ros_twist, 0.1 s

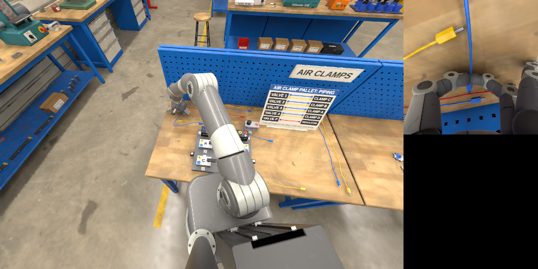R 771 160 8, 20 -7 -98, 61 79 7, 0, tips 0 -11 157, 30 112 167, 0 6 160, -30 96 176. Base. Camera 7 144 894, 51 -10 -85, -19 -98 0

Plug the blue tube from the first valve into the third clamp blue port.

twist: {linear: {x: -0.009, y: 0.000, z: 0.108}, angular: {x: 0.00, y: 0.00, z: 0.00}}
gripper: {position: 0.000}
thumb: {thumb_x: 0.000, thumb_y: 0.000, thumb_z: 0.000}
index: {index_x: 0.000, index_y: 0.000, index_z: 0.000}
middle: {middle_x: 0.000, middle_y: 0.000, middle_z: 0.000}
ring: {ring_x: 0.000, ring_y: 0.000, ring_z: 0.000}
cmd_vel: {linear: {x: 0.000, y: 0.000}, angular: {z: 0.00}}
